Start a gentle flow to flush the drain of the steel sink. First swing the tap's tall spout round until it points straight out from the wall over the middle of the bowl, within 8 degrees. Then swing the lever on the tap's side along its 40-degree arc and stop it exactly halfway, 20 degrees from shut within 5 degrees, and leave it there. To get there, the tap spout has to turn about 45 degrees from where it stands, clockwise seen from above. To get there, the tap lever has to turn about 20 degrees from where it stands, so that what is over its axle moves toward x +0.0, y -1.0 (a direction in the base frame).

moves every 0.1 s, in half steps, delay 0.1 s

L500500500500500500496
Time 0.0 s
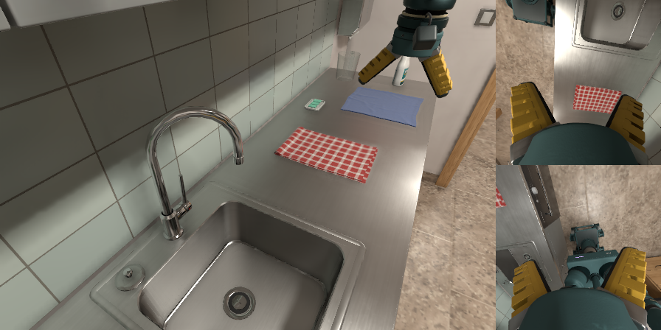C537 R662534340500600500585500448087e676500258 L566549372500600500415500552087e557498288

L496506500496502504500
L492514499491504509487
L484524501483504514500
L472532506476506520489
L463538511474508522500
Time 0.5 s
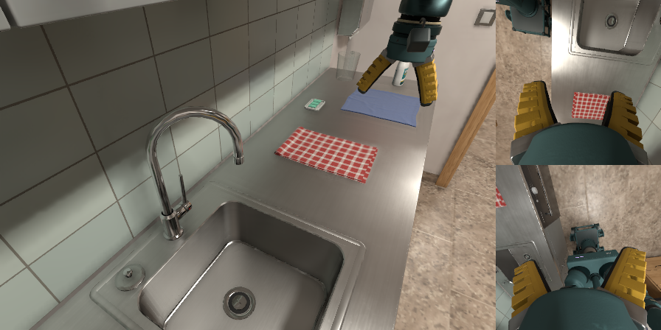C537 R662534340500600500585500448087e676500258 L562554373490599488417498555067e558499295

L455540516474508524493
L450538520474508524500
L444538525472510523500
L438538527474508522500
L432540530474508524500
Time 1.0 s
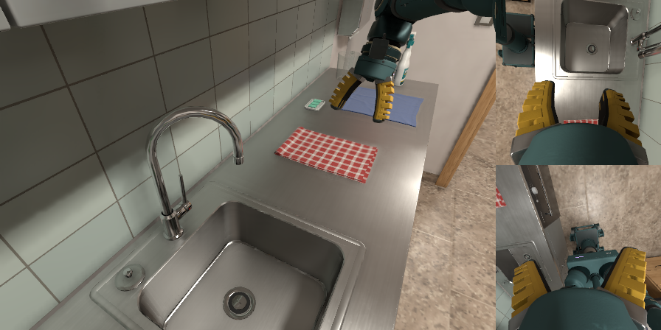C537 R662534340500600500585500448087e676500258 L548565379467588465422496563061e560506312

L430538530474510524500
L426538530472510525500
L426538528474508524500
L424538527474508524500
L422536523474510524500
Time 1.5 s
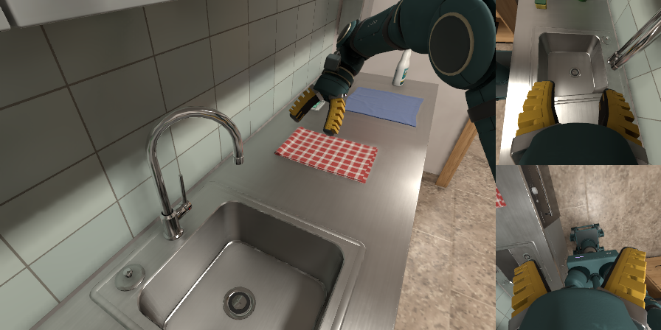C537 R662534340500600500585500448087e676500258 L527575387447567448428497570061e560519331

L420536521474510524500
L419536515474510524500
L421536511474510524500
L420538503480508520500
L415540493489506511500
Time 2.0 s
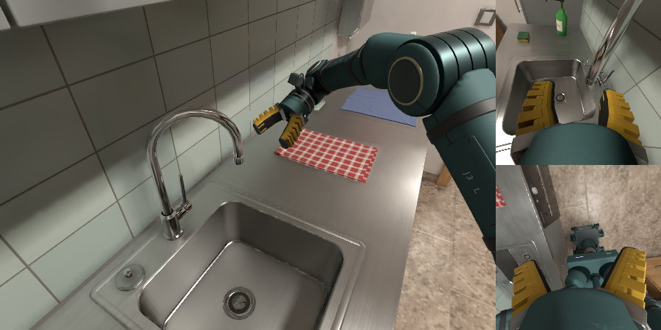C537 R662534340500600500585500448087e676500258 L505585390431540440434500576061e558534343

L422536483496504504500
L436530477
L456522480
L470514482500500500500
L483508487
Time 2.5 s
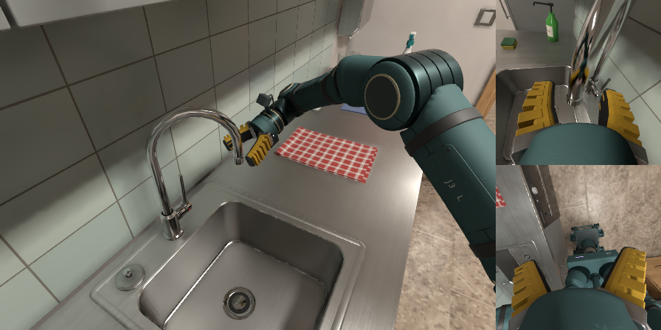C537 R662534340500600500585500448087e676500258 L490593385429537440435500576061e552538343

hold
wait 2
L500500500500500500460
L500500500500500500460
L500500500500500500460
hold
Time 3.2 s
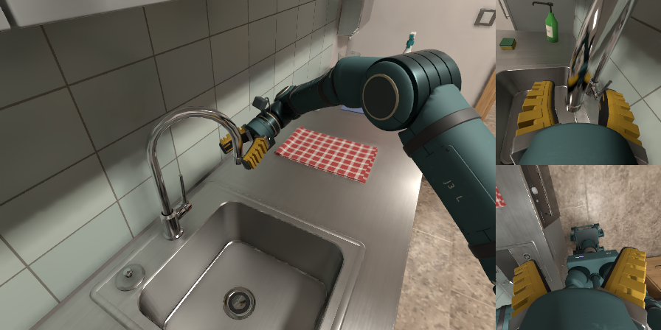C537 R662534340500600500585500448087e676500258 L489593384429537440435500576061e552538343

hold
L500500500500500500460
L498500500500500500474
hold
hold
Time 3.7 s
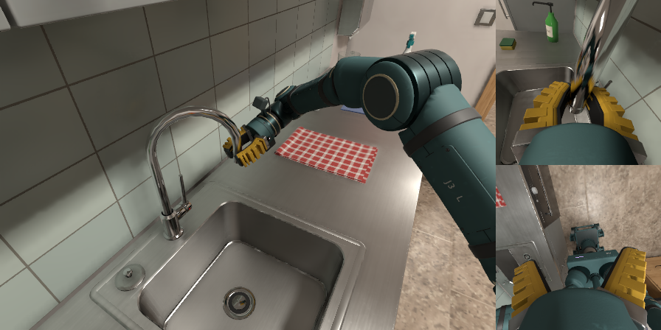C537 R662534340500600500585500448087e676500258 L489593384429538440435500576023e552538343

hold
hold
L501502490500506500500
L504502474500516500500
L505500459500524500500e498440456
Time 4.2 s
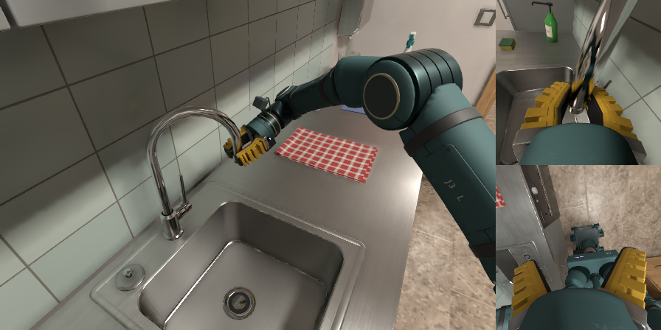C537 R662534340500600500585500448087e676500258 L489593383427537443438500579020e553534340

L504500449500530500500
L499500446500532500500
L495500442500534500500
L491500445500532500500
L487500443502534500500
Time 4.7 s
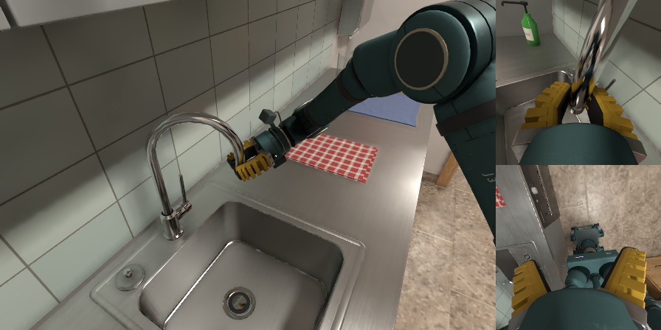C537 R662534340500600500585500448087e676500258 L490593369413537467464500593020e553517324

L483500445502534500500
L479500446500532500500
L475500446500532500500
L471500448500534500500
L474500458500528500500
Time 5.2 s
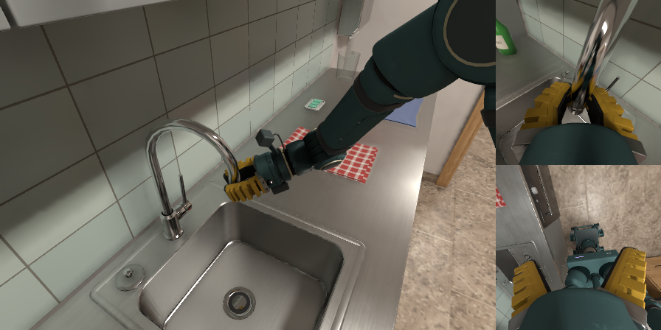C537 R662534340500600500585500448087e676500258 L487593355407537496496500600020e551507308

L479500470500520500500
L487500485500512500500
L492500495
hold
hold
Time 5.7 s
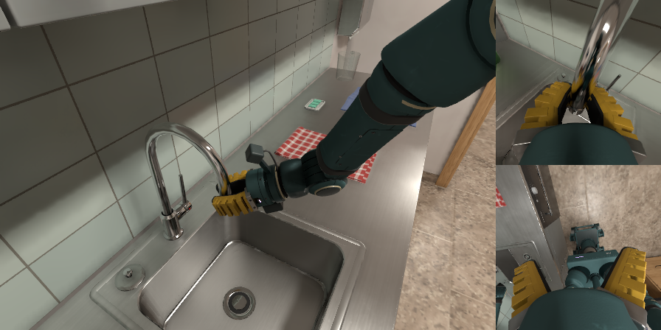C537 R662534340500600500585500448087e676500258 L484593349408538509510500600019e550505302

L500500500500500500500
hold
hold
hold
hold
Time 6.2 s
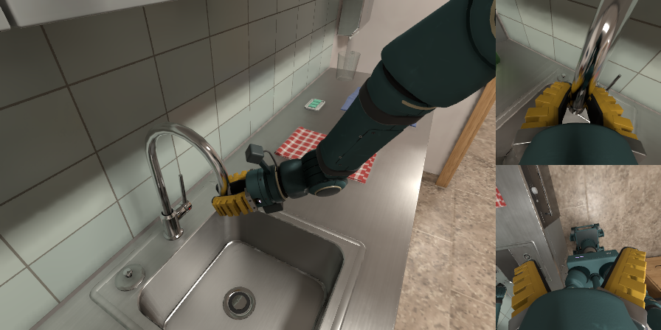C537 R662534340500600500585500448087e676500258 L484593349408538509510500600019e551504302

L498502500500500500531
hold
hold
hold
hold
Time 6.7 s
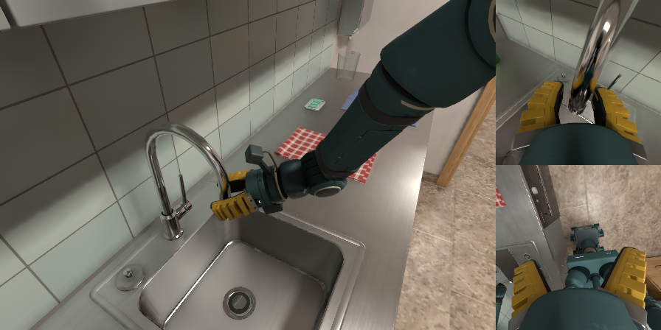C537 R661534340500600500585500448087e676500258 L484593349408538509510500600049e550505302

hold
L510496501
L526488502
L549482510
L574482524500500498500
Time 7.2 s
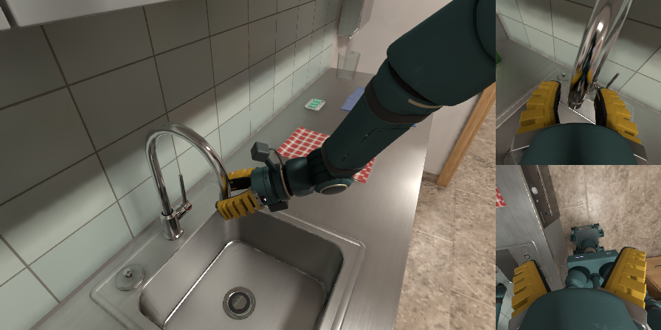C537 R661534340500600500585500448087e676500258 L489591349408538509510500600049e552503300

L578490543500500496496
L560504567499500494500
L527518584499500494500
L489530587499500494489
L457534578499502494500
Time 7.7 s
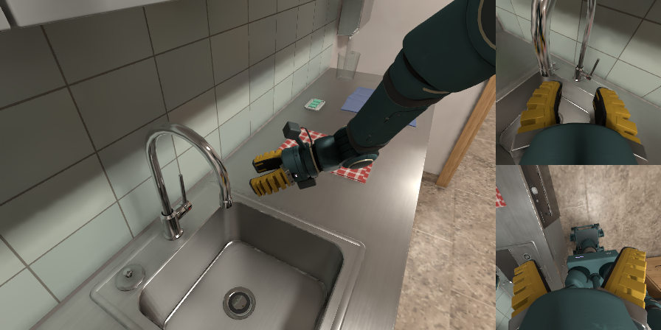C537 R662534340500600500585500448087e676500258 L501593368410542509510500600038e554507311

L435536564500502496500
L422536551500502496500
L413536544
L411536534502502498500
L408536526500502496500
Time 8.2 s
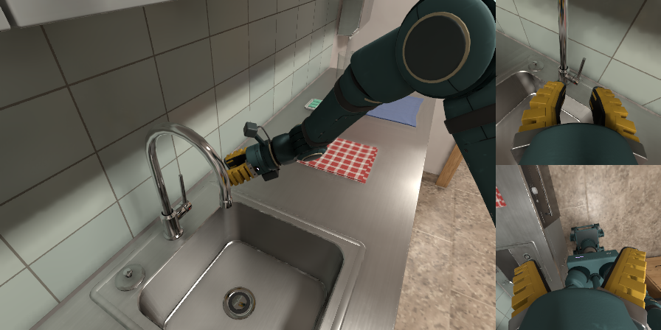C537 R662534340500600500585500448087e676500258 L480603382411545509511500599038e549519326

L405538520
L409538516
L417536513
L433530510e465544513
L448524504e471536509
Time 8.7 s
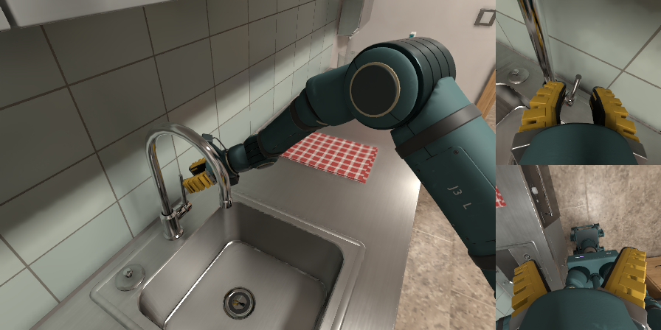C537 R662534340500600500585500448087e676500258 L456614387412547509511501599038e541534334

L462516501
L478510502
L490504499
hold
hold
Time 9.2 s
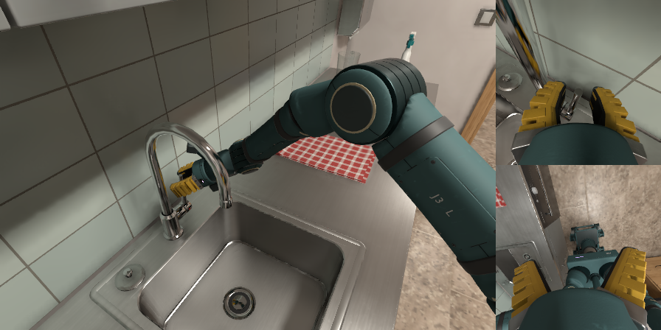C537 R662534340500600500585500448087e676500258 L452616387412547510511500599038e538538335

hold
L500500500500500498462
hold
hold
hold
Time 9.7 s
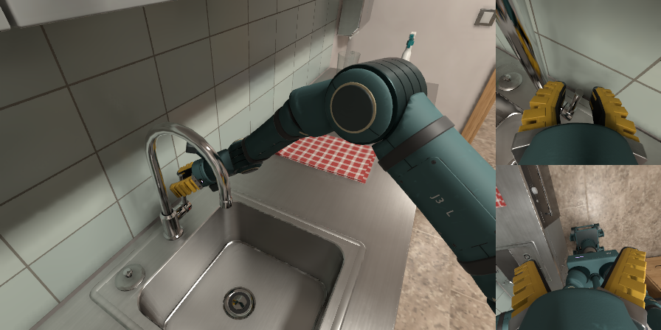C537 R662534340500600500585500448087e676500258 L452616387412547510511500599028e538538335

hold
hold
hold
hold
L503500506504500504500
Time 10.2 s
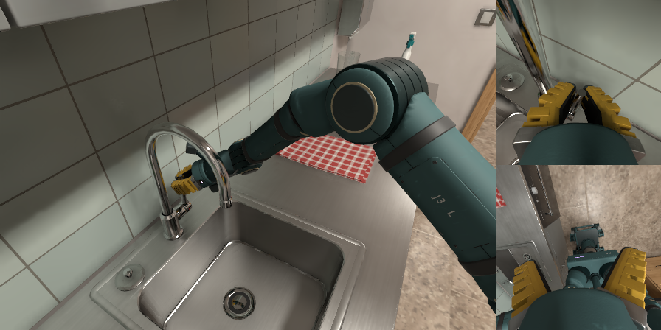C537 R662534339500600500585500448087e676500258 L452616386412547509511501599009e538537335

L506500503509500511500
L512502499511502515500
L516502497512502517500
L520504494512500517500
L522504494512500519500
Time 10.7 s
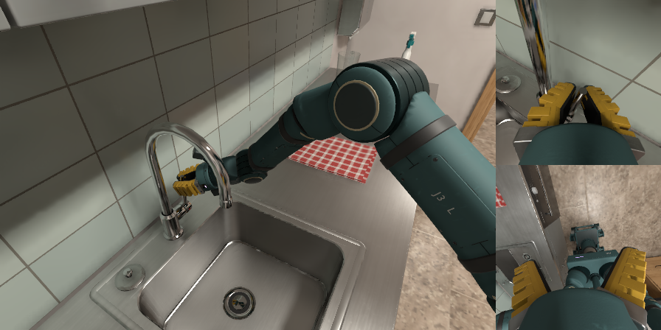C537 R661534340500600500585500448087e676500258 L454616385407533513512493599008e540538336

L522506494512500519500
L522506494514500517500
L520508494511502515500
L520508494511502515500
L518508496509500511500
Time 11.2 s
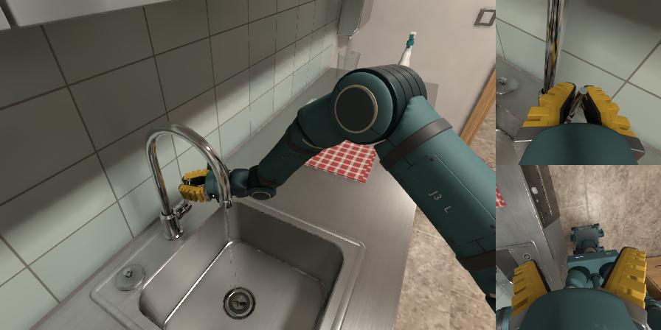C537 R661534340500600500585500448087e676500258 L458616383402513516514484598008e541542340

hold
hold
L500500500500500500500
hold
hold
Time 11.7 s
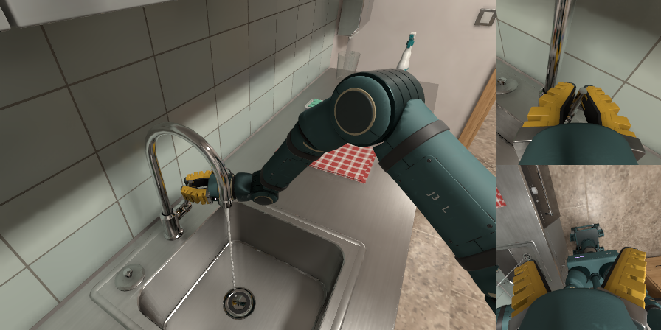C537 R662534340500600500585500448087e676500258 L458617382402512516514484598008e541542340

hold
L502500500500500500530
hold
hold
hold
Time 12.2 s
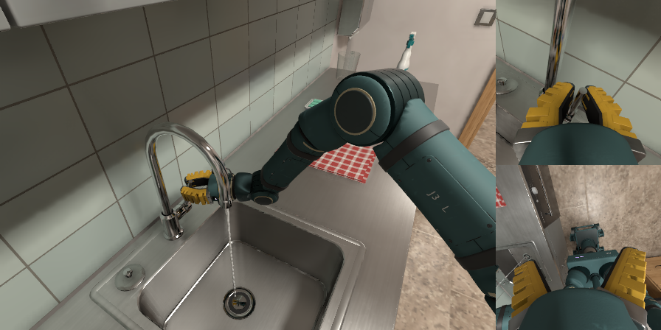C537 R662534340500600500585500448087e676500258 L458617382402512515514484598035e542542340

hold
L512500499
L534500497502502500500
L558494495
L576484493500500500508
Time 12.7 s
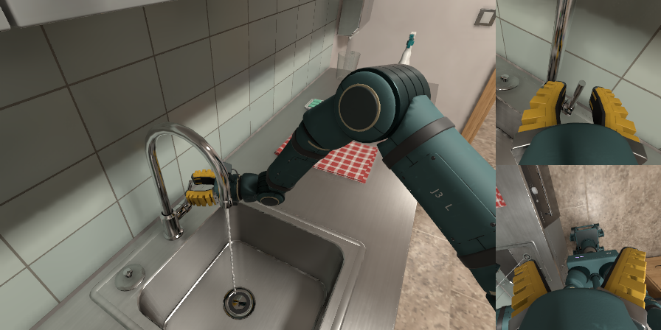C537 R662534340500600500585500448087e676500258 L467616382402512517515483597037e544539340

L586476497
L590472498500498500535
L591468502
L591464504500500500540
L583462507500500500529
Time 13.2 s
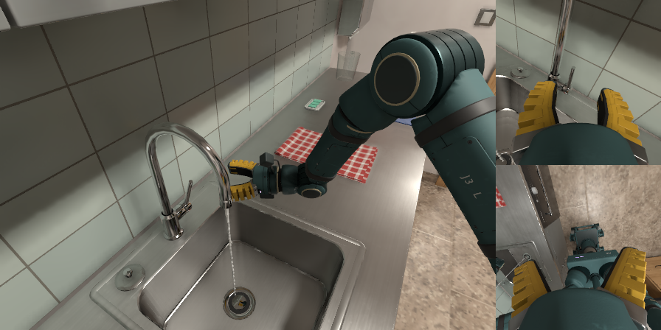C537 R662534340500600500585500448087e676500258 L489608382402512517514483598078e554528337

L575462508
L559470507
L541480507
L520488504
hold
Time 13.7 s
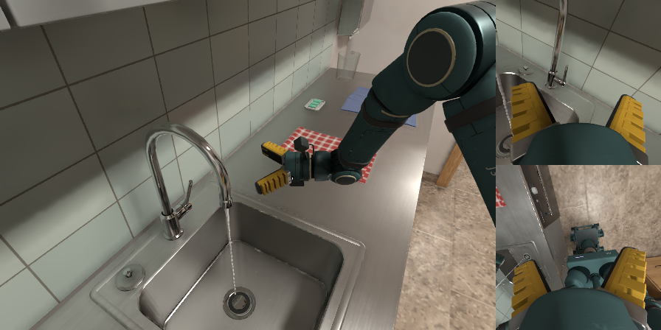C537 R662534340500600500585500448087e676500258 L504601383402512516514483598087e559522333

hold
hold
hold
L500500500
hold
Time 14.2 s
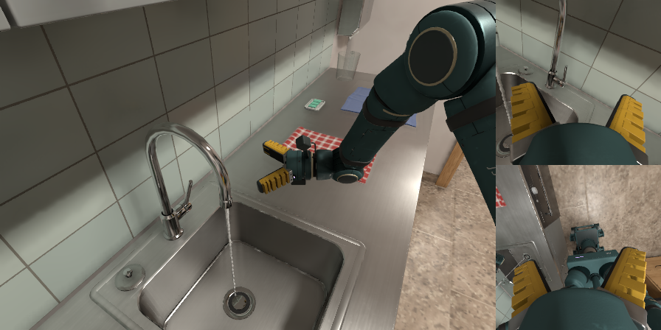C537 R662534340500600500585500448087e676500258 L504601383402512516514483598087e559522333

hold
hold
hold
hold
hold
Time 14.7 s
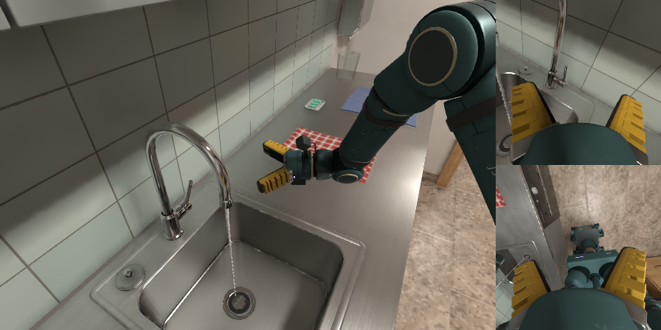C537 R662534340500600500585500448087e676500258 L504601384402512516514483598087e559522333

hold
hold
hold
hold
hold
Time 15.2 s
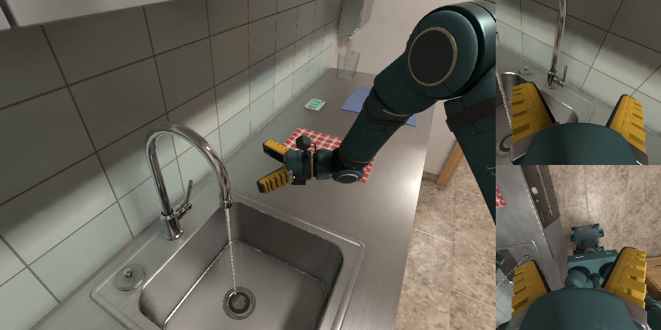C537 R662534340500600500585500448087e676500258 L504601383402512516514483598087e559522333

done
